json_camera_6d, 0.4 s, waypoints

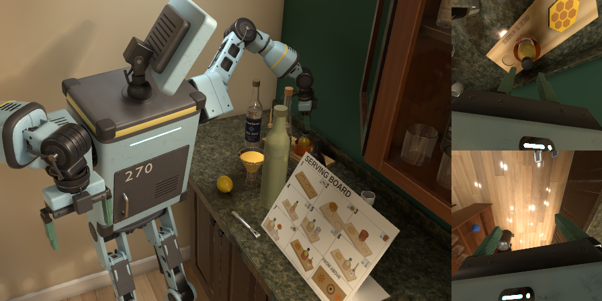R -305 170 960, -2 86 51, 77 -32 56, 110. L 341 -109 1872, 18 83 52, 27 -55 79, 43. Base. Camera 1891, 2 -86 -52
{"right": {"position": [-0.305, 0.170, 0.960], "rotation": [-0.642, -0.407, 0.650, 0.767, -0.315, 0.559], "gripper": 0.110}, "left": {"position": [0.341, -0.109, 1.872], "rotation": [-0.947, 0.002, 0.322, 0.268, -0.551, 0.791], "gripper": 0.043}, "base": [0.000, 0.000, 0.000]}

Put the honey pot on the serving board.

{"right": {"position": [-0.304, 0.171, 0.960], "rotation": [-0.642, -0.408, 0.649, 0.767, -0.316, 0.559], "gripper": 0.110}, "left": {"position": [0.425, -0.106, 1.814], "rotation": [-0.933, -0.198, 0.301, 0.330, -0.806, 0.491], "gripper": 0.043}, "base": [0.000, 0.000, 0.000]}
